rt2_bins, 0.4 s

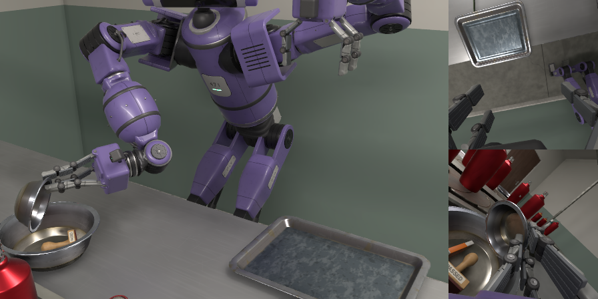R 764 31 890, 89 -46 -5, -35 -75 56, 4. L 386 480 1129, 0 0 -100, 0 -100 0, 128. Camera 1355 901 1366, -76 -52 -38, -56 83 -1

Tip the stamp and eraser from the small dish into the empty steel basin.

0 124 134 125 109 118 129 254 128 128 128 128 128 128 0
